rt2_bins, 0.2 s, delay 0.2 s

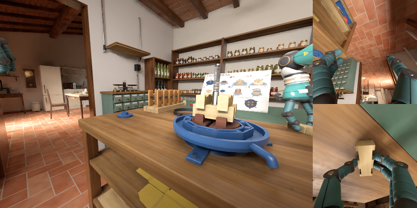R 432 -596 20, -26 6 -96, -25 -97 1, 31, tips 0 -23 145, 12 26 146, -12 26 146. L 525 308 200, 36 7 -93, -18 98 1, 106, tips 0 62 146, 12 -61 146, -12 -60 146. Base. Head -14 8. Camera 188 -22 150, 96 -24 -14, -24 -97 0

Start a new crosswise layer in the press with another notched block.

0 127 132 140 126 128 124 223 128 128 128 128 128 128 128 128 128 128 128 128 128 128 128 40 128 128 128 128 128 128 128 128 128 128 128 128 128 128
